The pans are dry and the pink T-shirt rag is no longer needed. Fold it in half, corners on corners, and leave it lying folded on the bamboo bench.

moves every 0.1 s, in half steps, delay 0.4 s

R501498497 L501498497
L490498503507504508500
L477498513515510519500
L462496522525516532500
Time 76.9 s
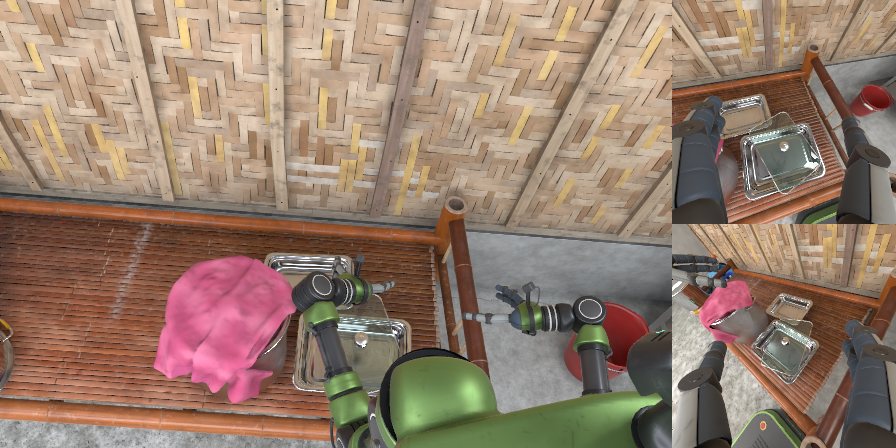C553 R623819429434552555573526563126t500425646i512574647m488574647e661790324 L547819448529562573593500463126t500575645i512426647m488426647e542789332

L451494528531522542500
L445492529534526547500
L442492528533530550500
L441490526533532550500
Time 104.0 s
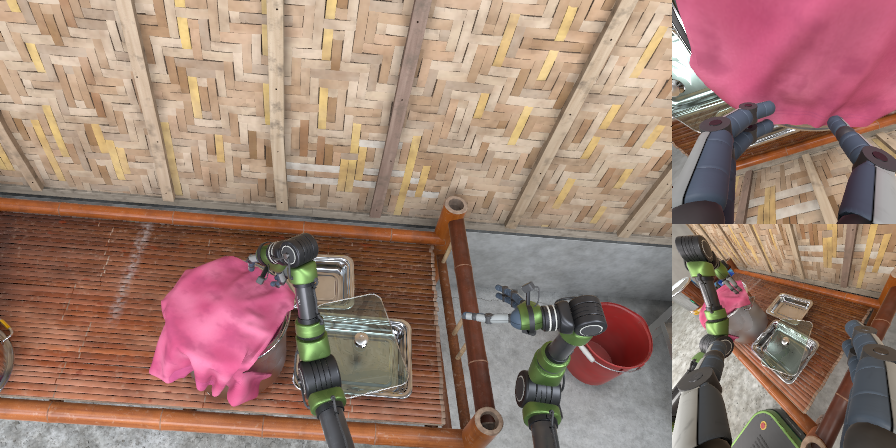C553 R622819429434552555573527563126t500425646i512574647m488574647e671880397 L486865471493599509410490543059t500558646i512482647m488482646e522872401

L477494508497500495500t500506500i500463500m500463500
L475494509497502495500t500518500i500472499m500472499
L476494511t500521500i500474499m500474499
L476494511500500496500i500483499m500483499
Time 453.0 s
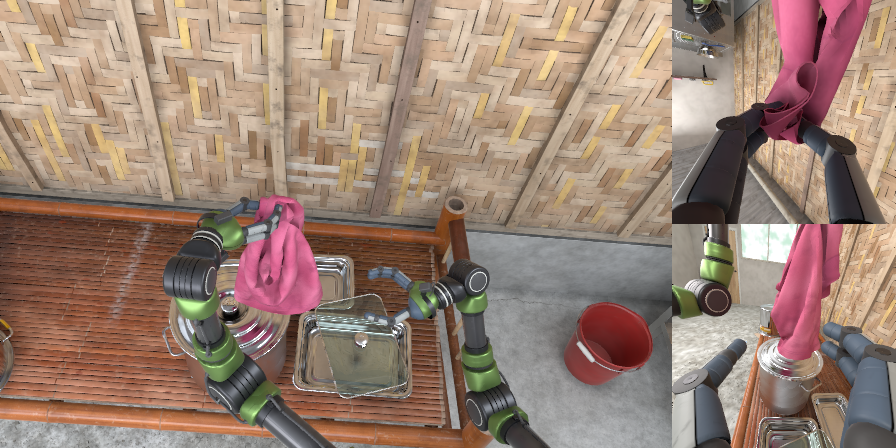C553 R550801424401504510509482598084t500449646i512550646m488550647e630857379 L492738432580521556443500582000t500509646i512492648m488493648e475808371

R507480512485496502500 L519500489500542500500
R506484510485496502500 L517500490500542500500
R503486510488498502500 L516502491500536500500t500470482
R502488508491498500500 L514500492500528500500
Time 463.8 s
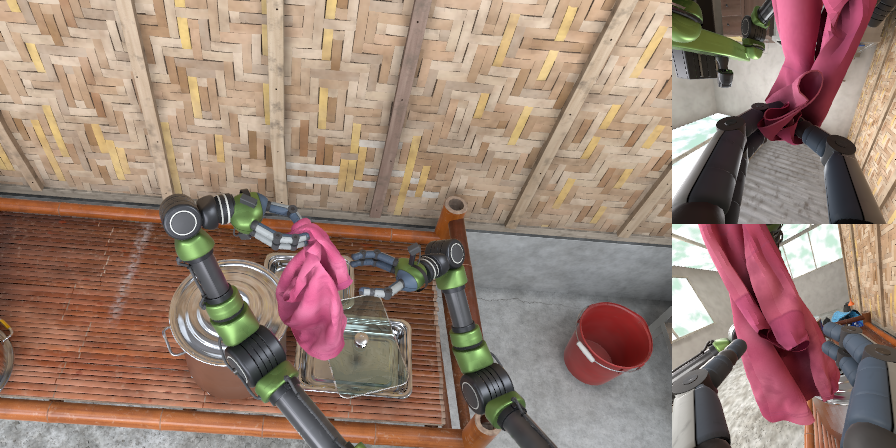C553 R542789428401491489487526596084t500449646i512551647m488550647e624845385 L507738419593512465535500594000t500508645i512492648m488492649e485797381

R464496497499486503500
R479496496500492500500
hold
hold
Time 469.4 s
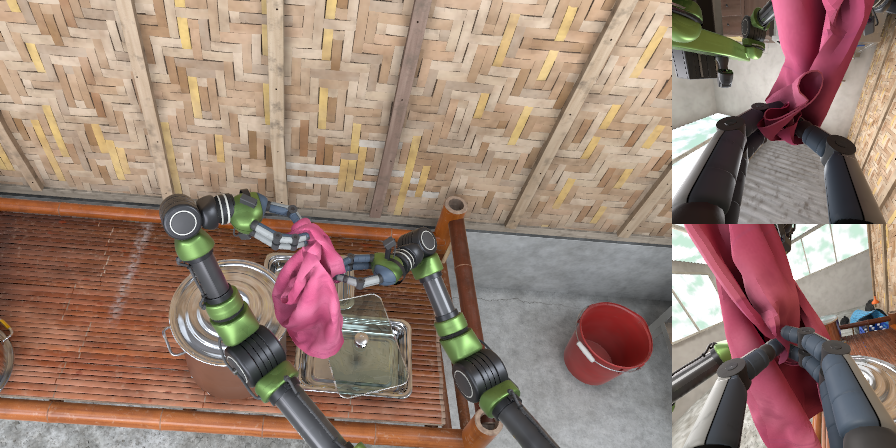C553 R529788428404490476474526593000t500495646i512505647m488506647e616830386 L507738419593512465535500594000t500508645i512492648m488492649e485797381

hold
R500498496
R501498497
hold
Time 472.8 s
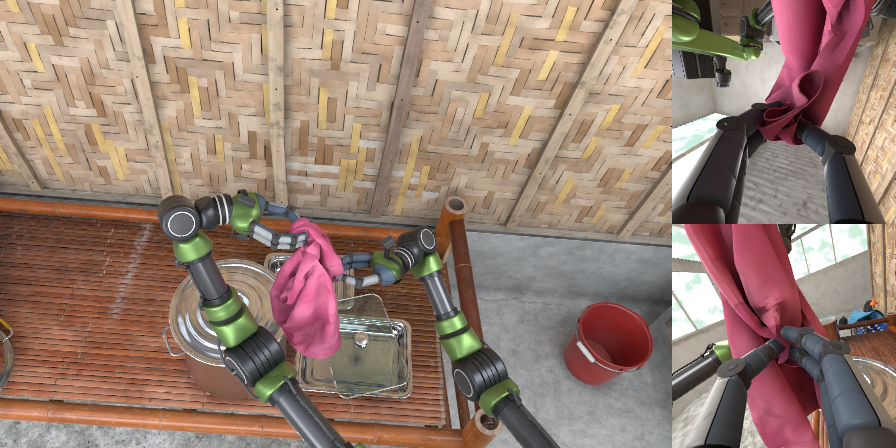C553 R531785429403491477476523594000t500495646i512505647m488506647e618828388 L505738419594512469531500595000t500508645i512492648m488492649e484798379

R546434499512510489500 L475518505499480498500
R537428497512510489500 L478520506500480496500
R530426497511510487500 L478524506500480496500
R522422494511510487500 L479526507501482493500
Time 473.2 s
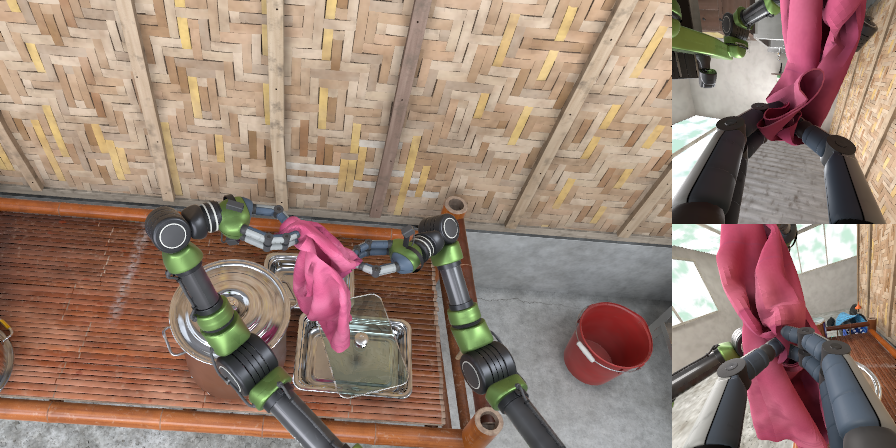C553 R540774431401498483483515598000t500495646i512505647m488506647e622824391 L500740421598512483517500599000t500508645i512492648m488492648e480802376

R517420493509508488500 L481528506500482491500
R512420493509510488500 L487530505500482488500
R508420493506510487500 L491532505500484488500
R502420492506510487500 L498532504501484490500
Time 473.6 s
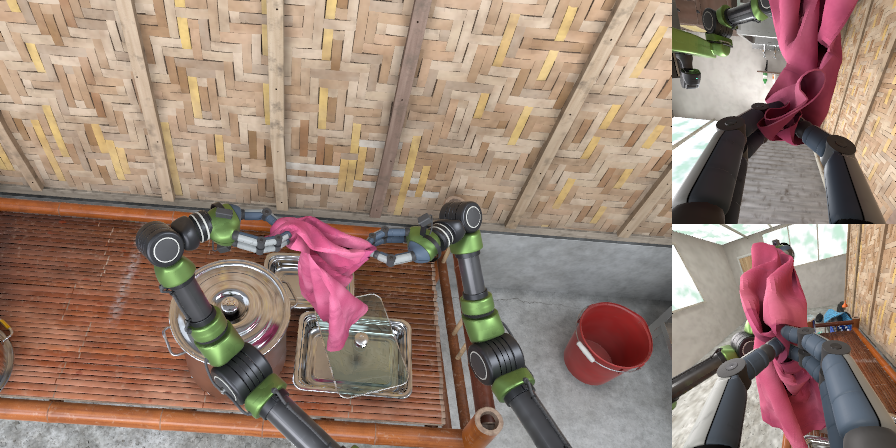C553 R546762431401507489490509599000t500495646i512505647m488506647e624815393 L495744423599509495505500600000t500508645i512492648m488492648e478808373

R495420491507510489500 L500532504501486490500
R490424490506510490500 L504530502501488490500
R487434489507510492500 L503528501500490491500
R491456492 L502518499501492493500
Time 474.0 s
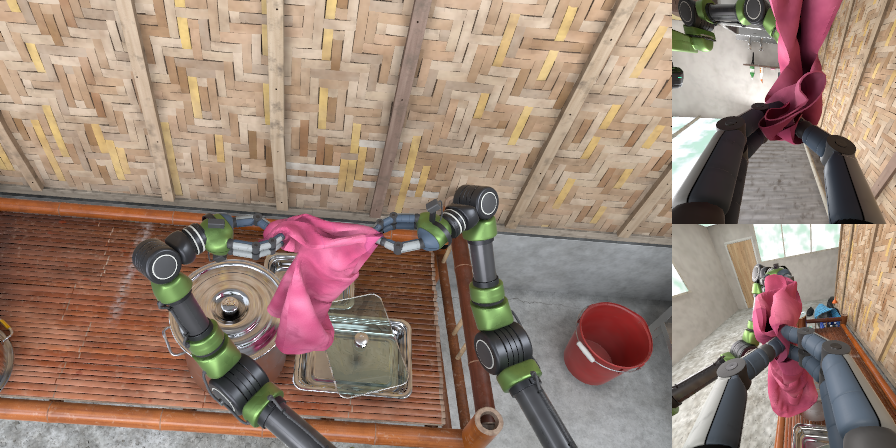C553 R547750431401514495495505600000t500495646i512505647m488506647e624801393 L493749424600503504496500600000t500508645i512492648m488492648e477818371

hold
R501494497500502500500
R503498498 L503498498
hold
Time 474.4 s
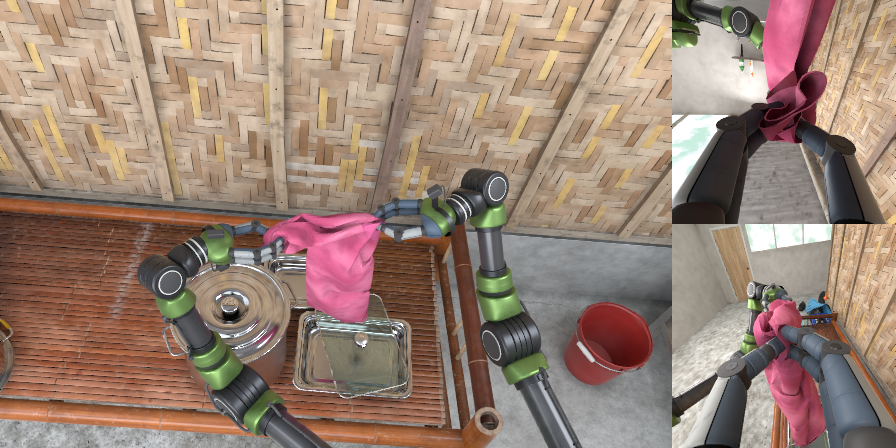C553 R544737430402521501501501600000t500495646i512505647m488506647e623788391 L493755425599497512488500599000t500508645i512492648m488492648e478827370

hold
hold
hold
hold
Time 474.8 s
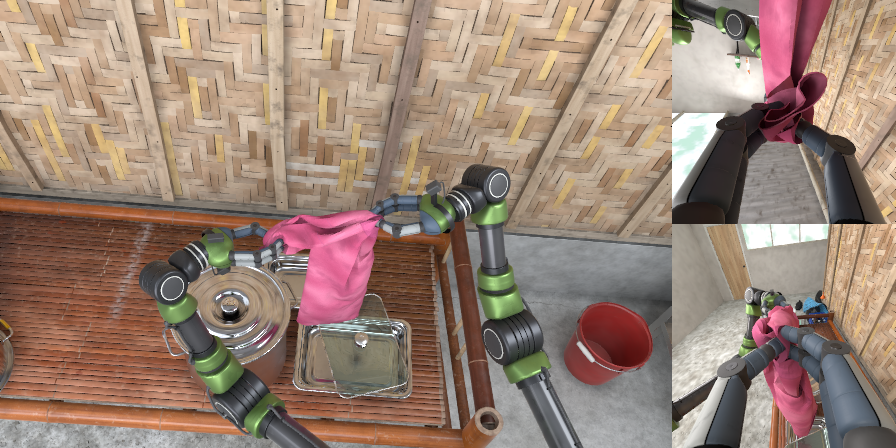C553 R544737430402521502502501600000t500495646i512505647m488506647e623787391 L493755425599496513487500599000t500508645i512492648m488492648e478828369

hold
hold
hold
hold
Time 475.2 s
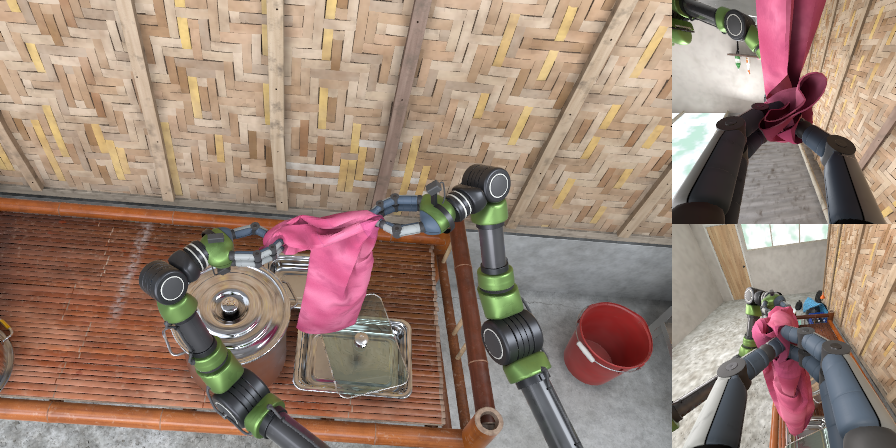C553 R544737430402521502502501600000t500495646i512505647m488506647e623787391 L493755425599496512488500599000t500508645i512492648m488492648e478828369

hold
hold
hold
hold
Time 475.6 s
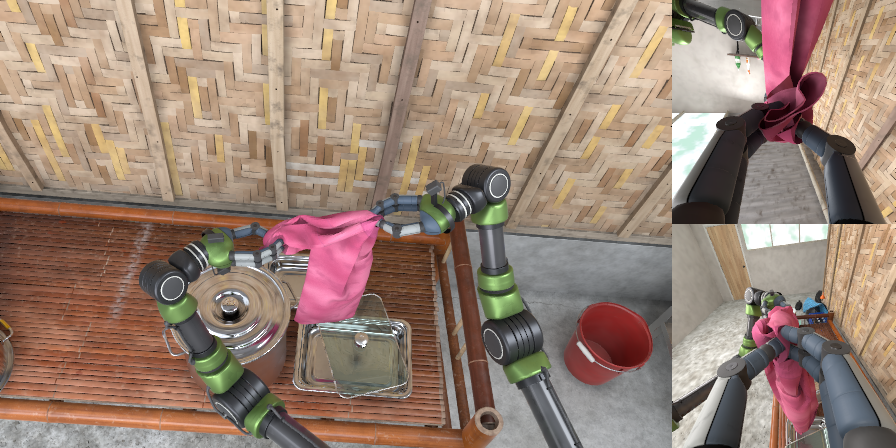C553 R544737430402521502502501600000t500495646i512505647m488506647e623788391 L493755425599496512488500599000t500508645i512492648m488492648e478828369

hold
hold
hold
hold
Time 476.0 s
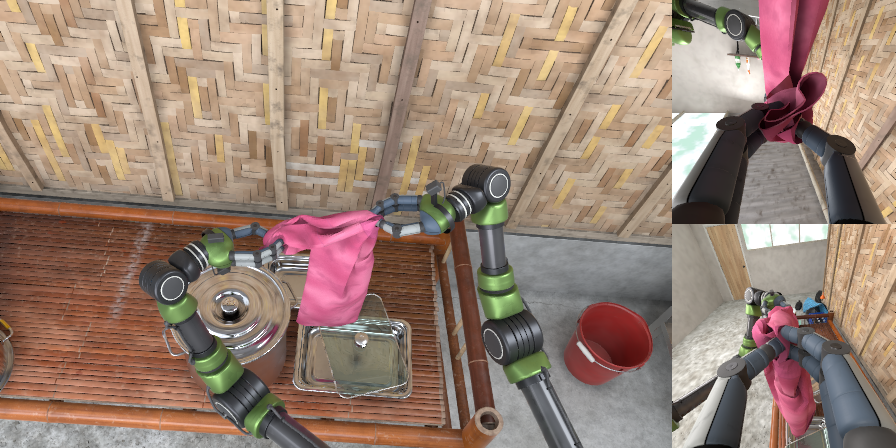C553 R544737430402521502502501600000t500495646i512505647m488506647e623788391 L493755425599496512488500599000t500508645i512492648m488492648e478828369

hold
hold
hold
hold
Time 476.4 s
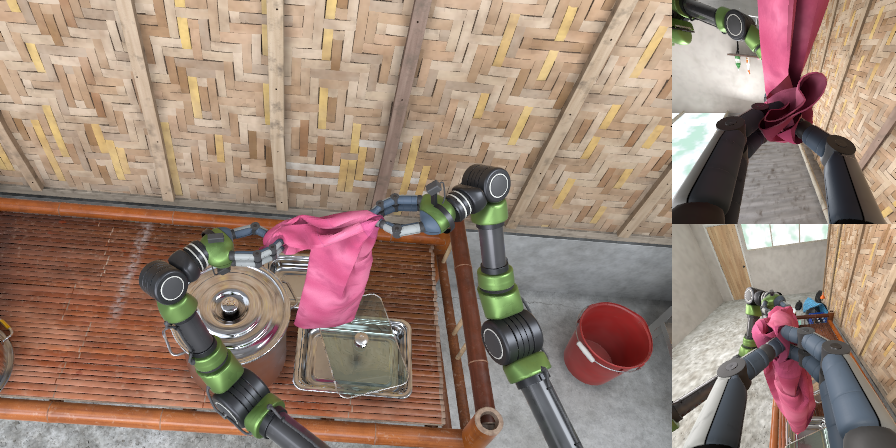C553 R544737430402521502502501600000t500495646i512505647m488506647e623788391 L493755425599496512488500599000t500508645i512492648m488492648e478828369

hold
hold
hold
hold
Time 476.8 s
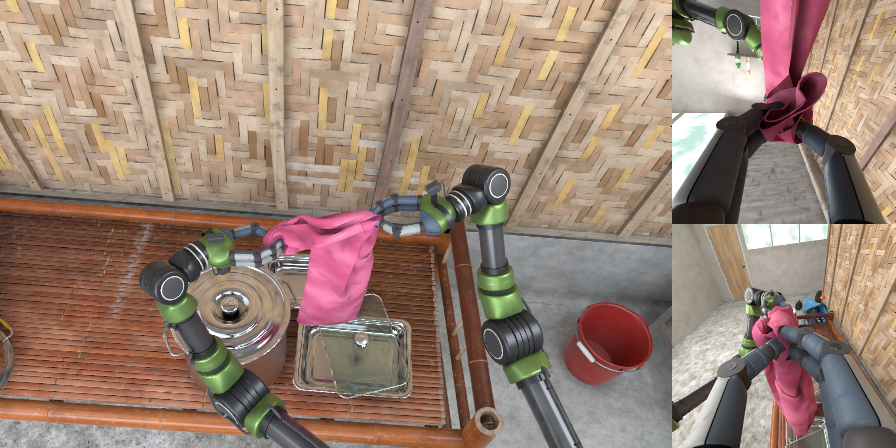C553 R544737430402521502502501600000t500495646i512505647m488506647e623788391 L493755425599496512488500599000t500508645i512492648m488492648e478828369

hold
hold
hold
hold
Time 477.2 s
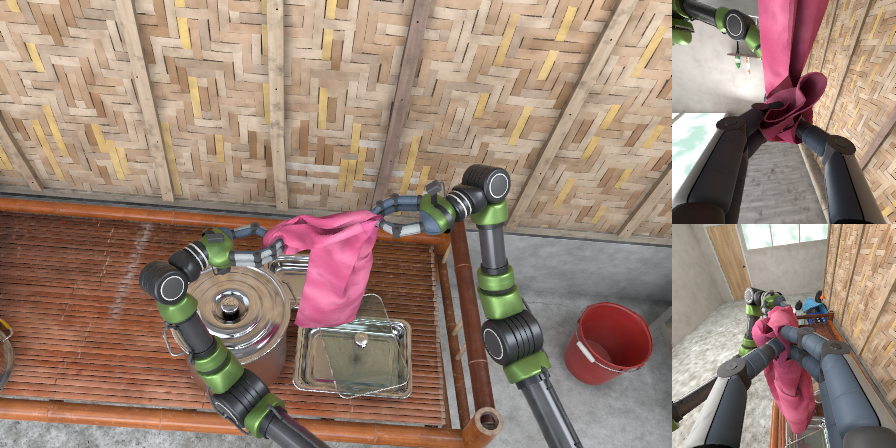C553 R544737430402521502502501600000t500495646i512505647m488506647e623788391 L493755425599496512488500599000t500508645i512492648m488492648e478828369

hold
hold
R508508493508500502500 L503492498505500504500
R515520489516502507500 L503488498508500507500
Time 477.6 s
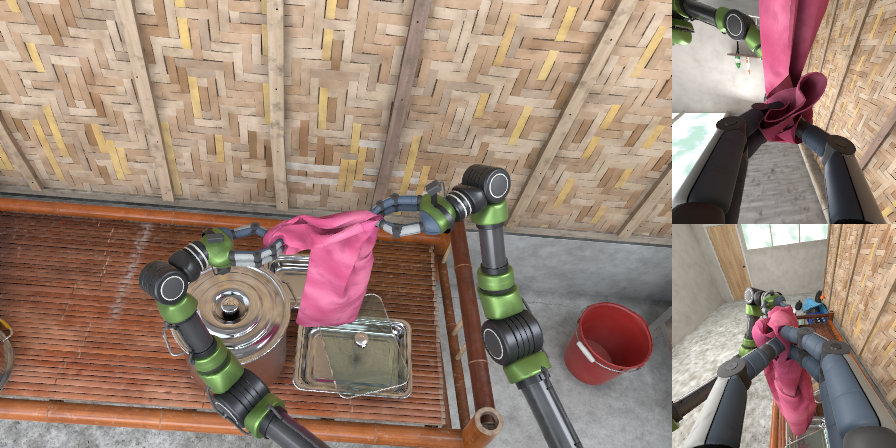C553 R544737430402521502502501600000t500495646i512505647m488506647e623788391 L493755425599496512488500599000t500508645i512492648m488492648e478828369

R518530487521504509500 L503484498511500507500
R517532486522504510500 L502482496513500506500
R513532486524502509500 L502482496516500507500
R510532485525502511500 L501482497516498507500
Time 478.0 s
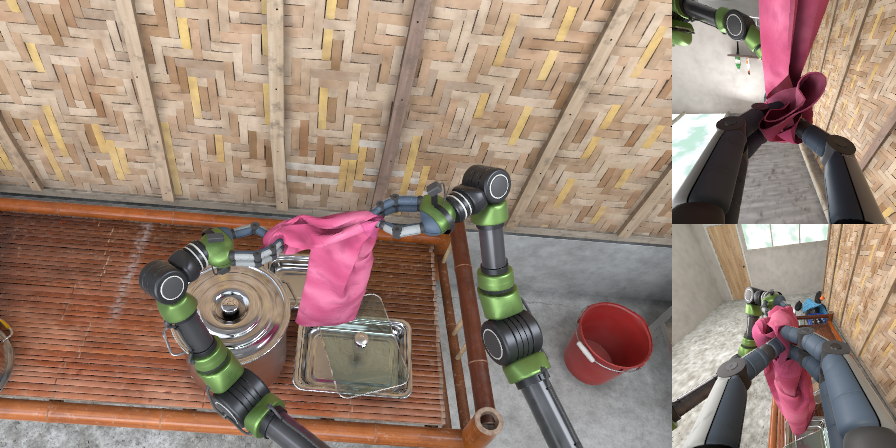C553 R545738430402519503503498600000t500495646i512505647m488506647e623791392 L493755425599498512488497599000t500508645i512492648m488492648e478827370

R508532486524502509500 L501482497514498508500
R506534487522504510500 L502482496513500506500
R504534486522504510500 L503482498512500509500
R501536486523504512500 L503484498511500507500
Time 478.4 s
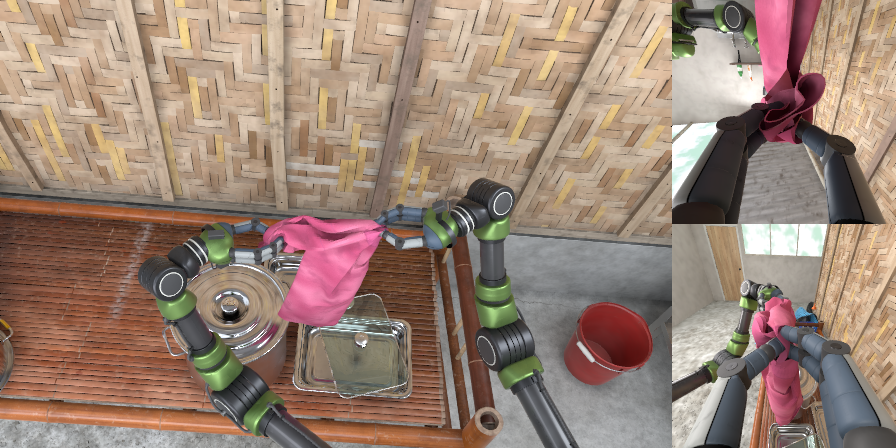C553 R547745428401512508506482598000t500495646i512505647m488506647e623803393 L493752425599501513488488598000t500507645i512492648m488492648e477825370

R499536487523504512500 L503484498510500510500
R498538488522504510500 L503484498510502510500
R496536489524504509500 L503482498510502510500
R496536489524504509500 L502484499510500510500
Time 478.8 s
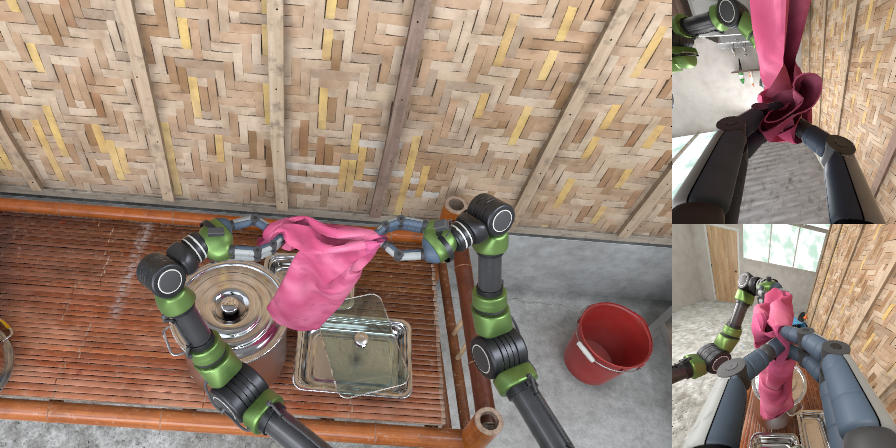C553 R547751426401504512510470595000t500495646i512505646m488506647e623814393 L493749425599505513489480597000t500507645i512492648m488492648e477821370

R494536490524504509500 L502484499509500508500
R492538491522504510500 L503482501509500508500
R485544490521504513500 L503480501509500511500
R478550490520506514500 L504476502505500513500
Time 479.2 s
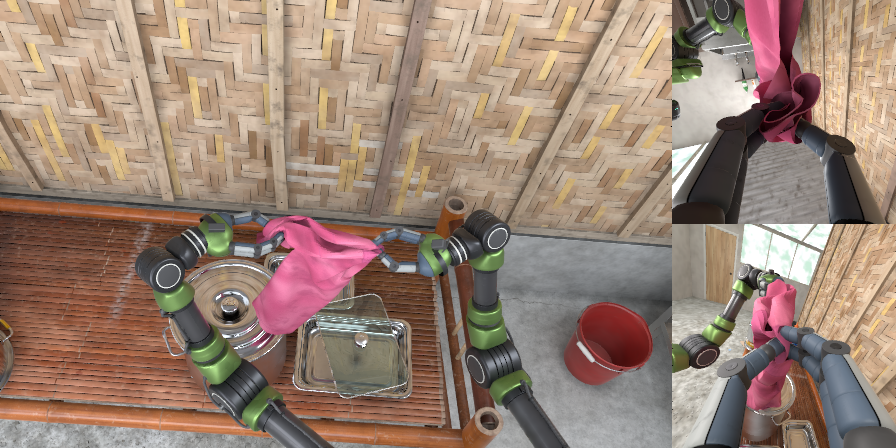C553 R546756425401497514514459590000t500495646i512505646m488506647e622824391 L493747426599510512491474596000t500507645i512492648m488492648e476817371

R469554490519506517500 L505474501502500515500
R464554493519508517500 L504472502498500517500
R458552494516506516500 L503472501497500518500
R451550495513506515500 L503472501496500516500
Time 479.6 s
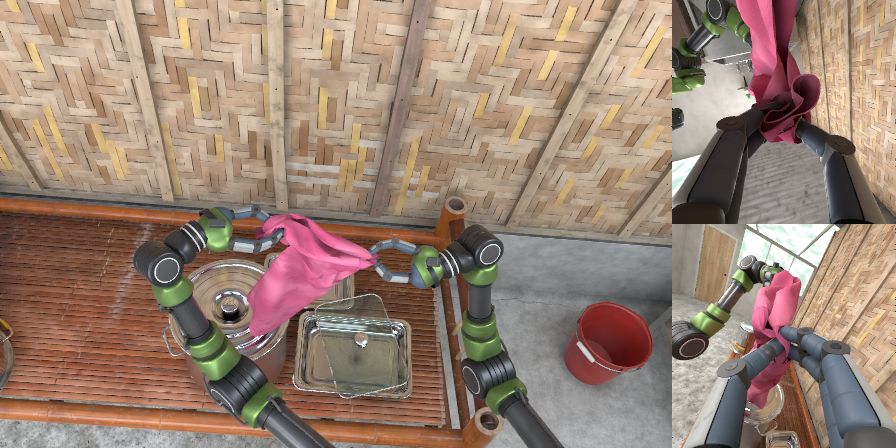C553 R544764424402488516520449584000t500495646i512505646m488506647e621835388 L493744426598516513493469595000t500507645i512492648m488492648e476812371

R446546498509504516500 L504474500494498517500
R443544500504502516500 L505474501493498516500
R442538503503500514500 L505476501491496517500
R446532503502500512500 L503480501492496514500
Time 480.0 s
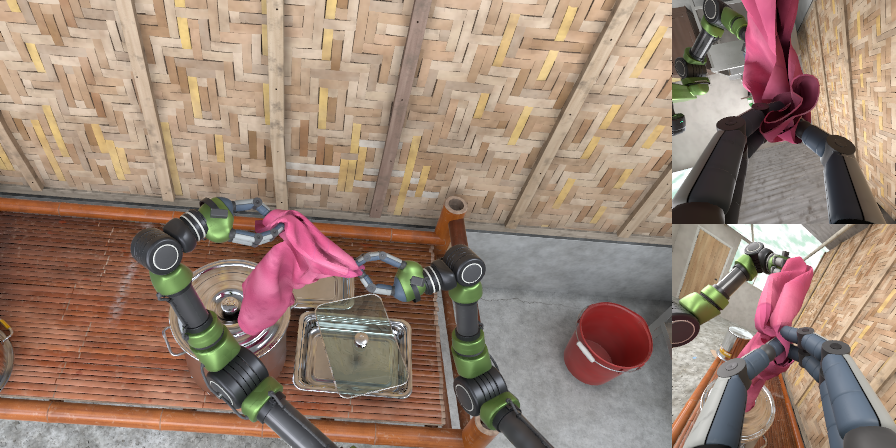C553 R535774423405475518529443577000t500496646i512505646m488506647e619846382 L493740427596527512496471596000t500507645i512492648m488492649e477803372

R464518502502500508500 L502486499494498510500
hold
hold
hold
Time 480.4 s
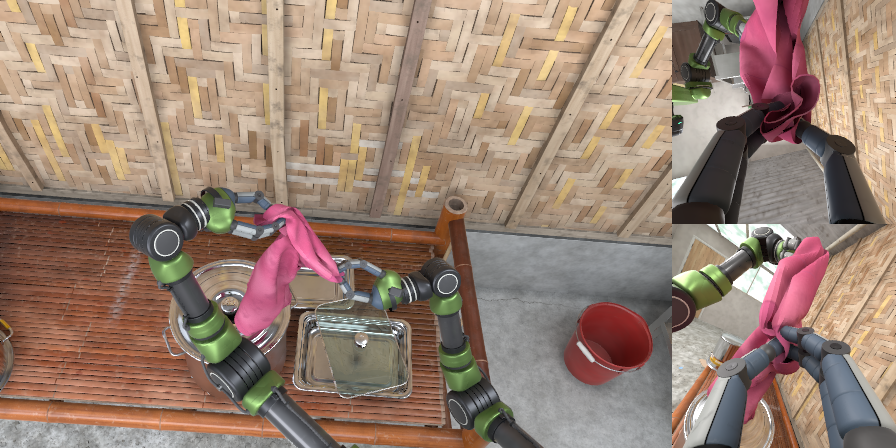C553 R525780424407467518534444576000t500496646i512505646m488506647e615851377 L493737428593536512497475597000t500507645i512492648m488492649e478793372

hold
hold
L502498496
hold
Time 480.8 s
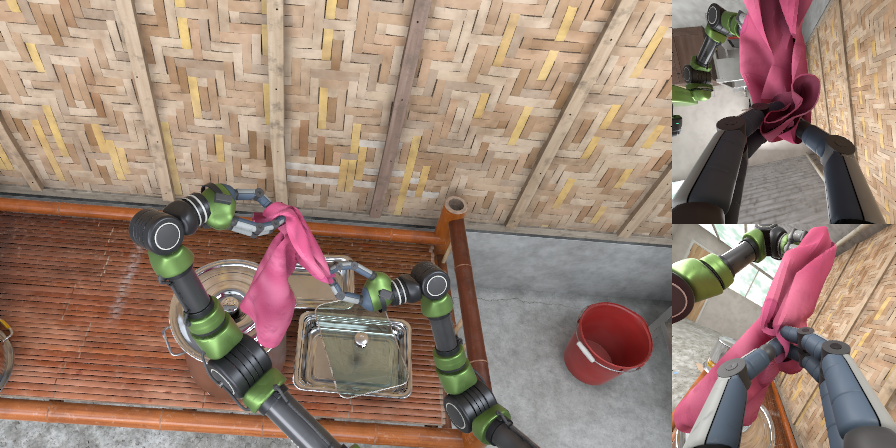C553 R524781424408466518535445576000t500496646i512505646m488506647e614851376 L493736428592537512498476597000t500507645i512492648m488492649e478791372

hold
hold
hold
hold
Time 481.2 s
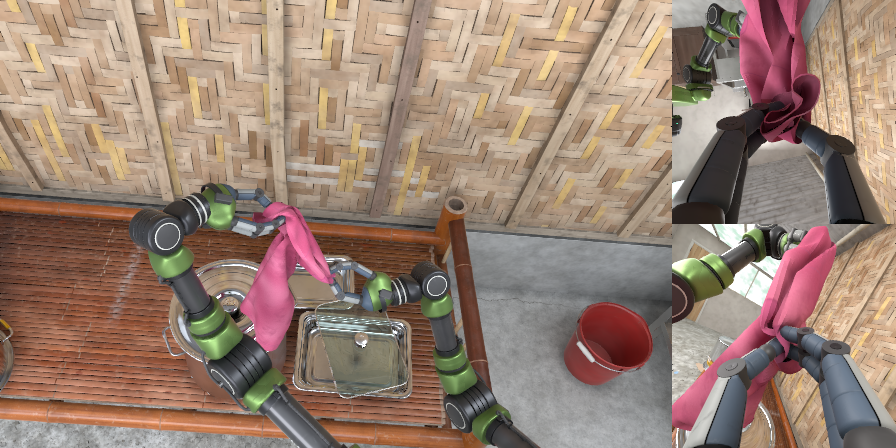C553 R524781424408466518535445576000t500496646i512505646m488506647e614851376 L493736428592537512497476597000t500507645i512492648m488492649e478791372

hold
hold
hold
hold
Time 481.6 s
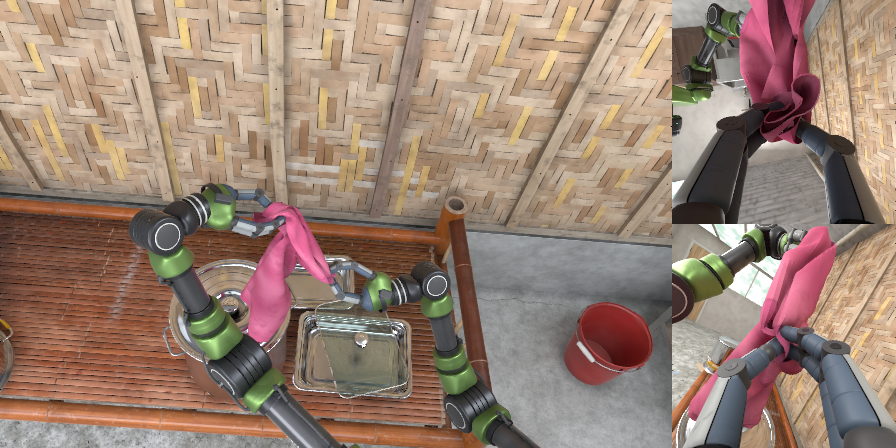C553 R524781424408466518535445576000t500496646i512505646m488506647e614851376 L493736428592537512497476597000t500507645i512492648m488492649e478791372

hold
hold
hold
hold
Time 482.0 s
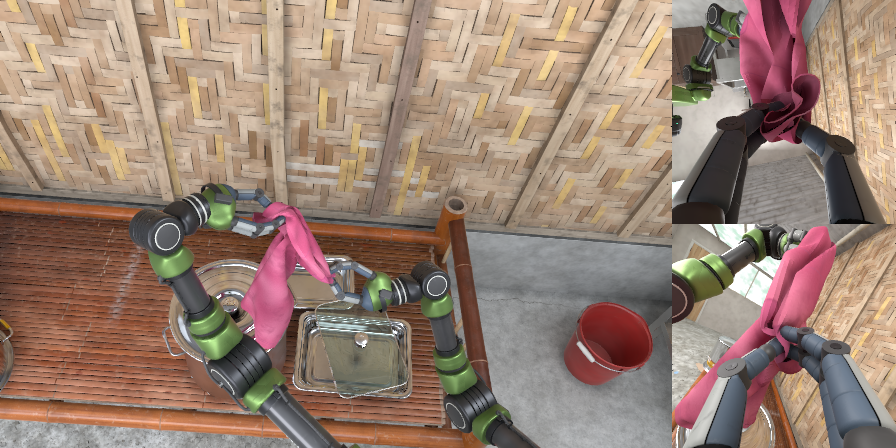C553 R524781424408466518535445576000t500496646i512505646m488506647e614851376 L493736428592537512497476597000t500507645i512492648m488492649e478791372

hold
hold
hold
hold
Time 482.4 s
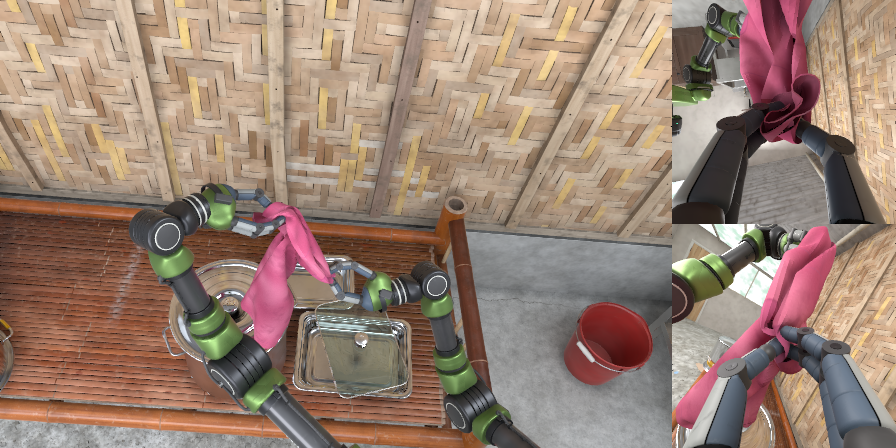C553 R524781424408466518535445576000t500496646i512505646m488506647e614851376 L493736428592537512497476597000t500507645i512492648m488492649e478791372

hold
hold
hold
hold
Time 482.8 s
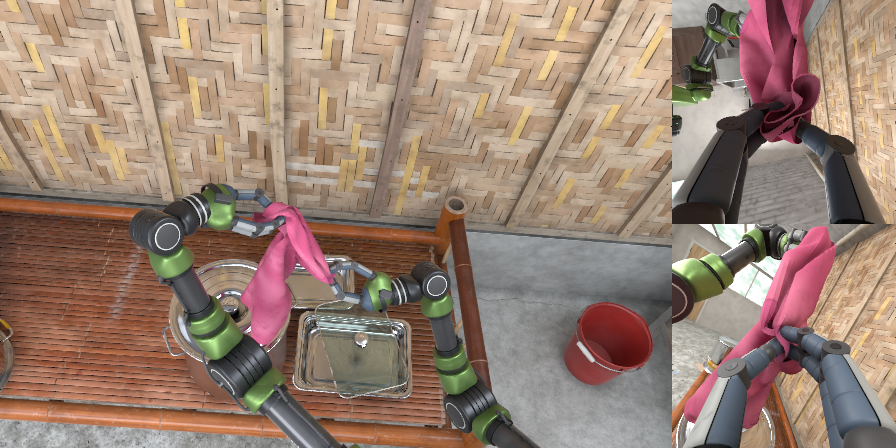C553 R524781424408466518535445576000t500496646i512505646m488506647e614851376 L493736428592537512497476597000t500507645i512492648m488492649e478791372

hold
hold
hold
hold
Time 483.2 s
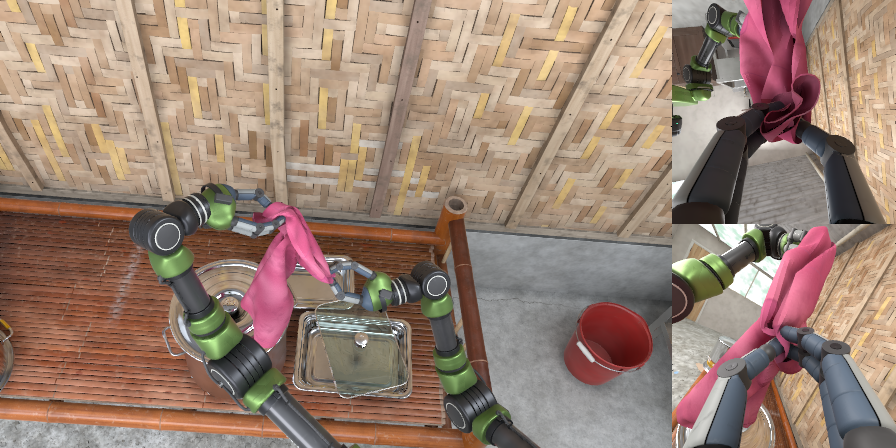C553 R524781424408466518535445576000t500496646i512505646m488506647e614851376 L493736428592537512497476597000t500507645i512492648m488492649e478791372

hold
hold
hold
hold
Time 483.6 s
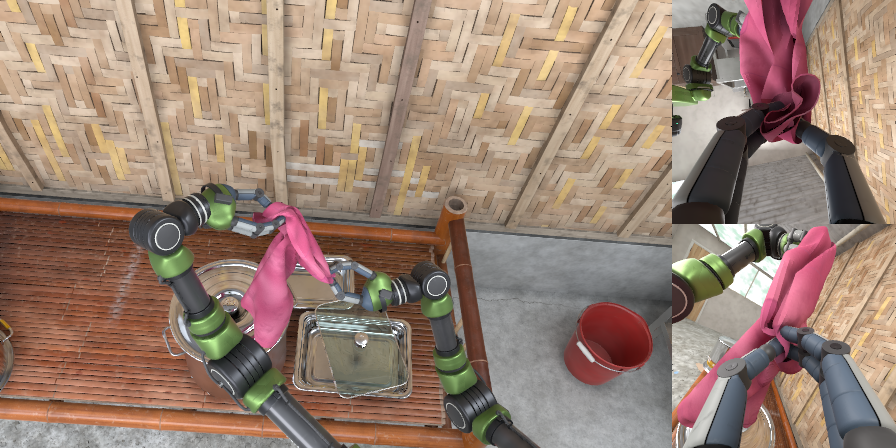C553 R524781424408466518535445576000t500496646i512505646m488506647e614851376 L493736428592537512497476597000t500507645i512492648m488492649e478791372

R501500497498500501500t500528481i500478488m500476486
R497502499496498500500t500516489i500489493m500487492
R492506498490498499500t500494498i500508499m500506498
R488506500487496498500t500482500i500520500m500519499
R484510500484496496500t500477501i500522501m500521500
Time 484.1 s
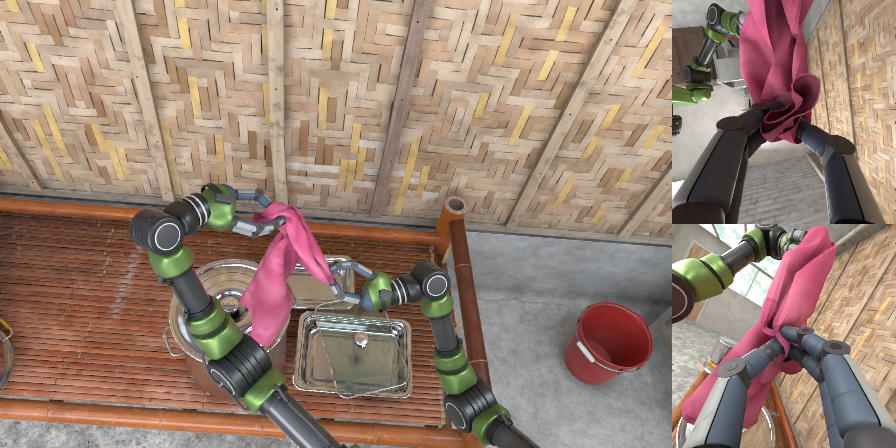C553 R524781424408466518535445576000t500496646i512505646m488506647e614851376 L493736428592537512497476597000t500507645i512492648m488492649e478791372

R482510501484494496500i500516501
R481510499484494496500t500492501i500506501m500507501
R484510500484494496500m500501500
R488506500486496496500
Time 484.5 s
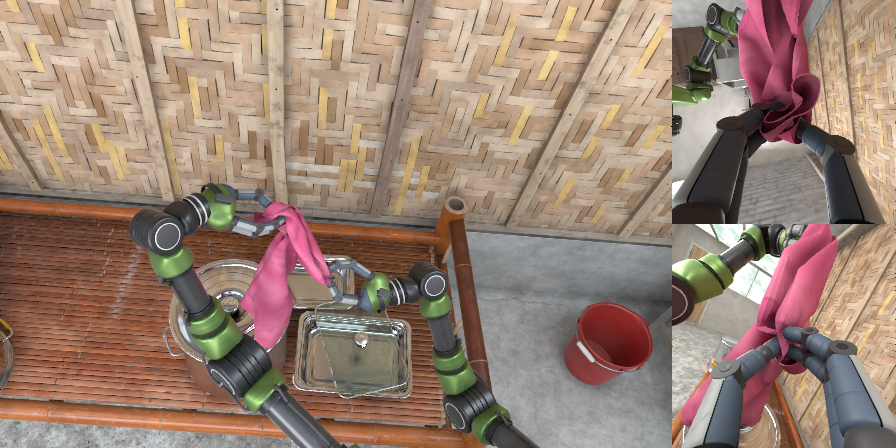C553 R522782424407468518533449579014t500485645i512516646m488516646e614851376 L493736428592537512497476597000t500507645i512492648m488492649e478791372

R496504498487498498500t500501500
R518504492485498497500
R542504485478498494500
R565504481473496493500
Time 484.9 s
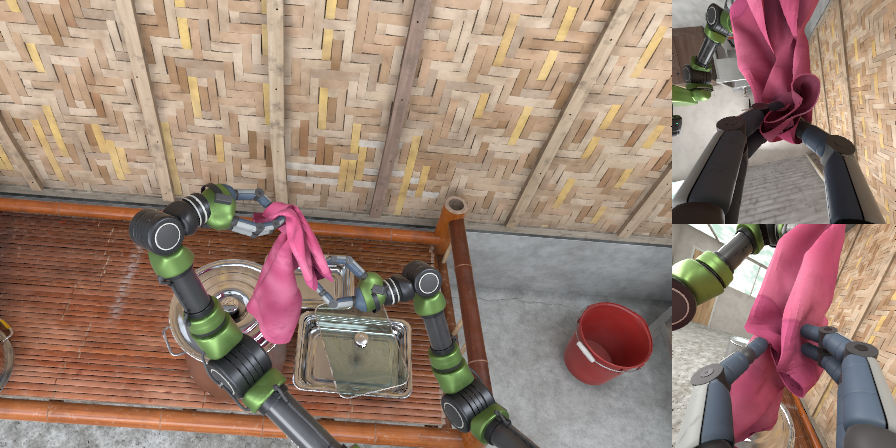C553 R519785425405473518529456585036t500473646i512526647m488526646e612849376 L493736428592537512497476597000t500507645i512492648m488492649e478791372

R577504474470496492500
R580506471468496493500
R577504470468496496500
R574504469466498496500
